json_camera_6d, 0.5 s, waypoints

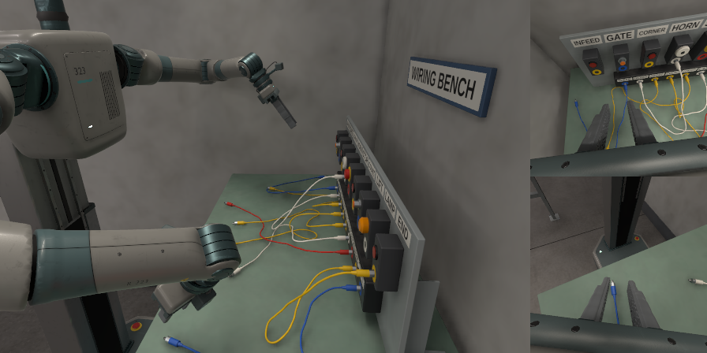R -188 273 664, -42 61 67, 64 -31 70, 35. L 103 -201 1216, 60 76 25, -11 38 -92, 34. Base. Camera 607, -3 -92 -38
{"right": {"position": [-0.188, 0.273, 0.664], "rotation": [-0.636, -0.726, 0.261, 0.645, -0.315, 0.696], "gripper": 0.035}, "left": {"position": [0.103, -0.201, 1.216], "rotation": [0.792, -0.524, -0.313, -0.110, 0.382, -0.917], "gripper": 0.034}, "base": [0.000, 0.000, 0.000]}

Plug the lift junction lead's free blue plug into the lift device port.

{"right": {"position": [-0.197, 0.318, 0.685], "rotation": [-0.755, -0.650, 0.087, 0.408, -0.361, 0.839], "gripper": 0.034}, "left": {"position": [0.103, -0.201, 1.216], "rotation": [0.792, -0.523, -0.314, -0.110, 0.382, -0.917], "gripper": 0.034}, "base": [0.000, 0.000, 0.000]}
